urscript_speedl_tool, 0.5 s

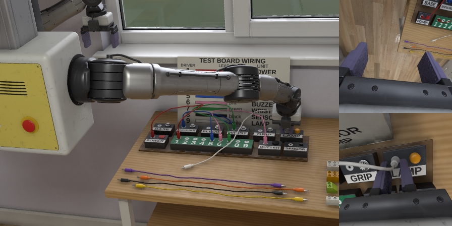R 332 916 1625, 8 92 37, 96 2 -26, 19. L -291 575 1723, 0 100 0, 96 0 -27, 94. Base. Camera 974, -4 45 89, 100 9 0

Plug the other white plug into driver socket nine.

speedl(in_tool([0.026, -0.004, -0.160, -0.04, -0.18, 0.11]), a=5) # right
rq_move(202) # right
speedl(in_tool([0.000, 0.000, 0.000, 0.00, 0.00, 0.00]), a=5) # left
rq_move(0) # left
set_base([0.000, 0.000, 0.000])
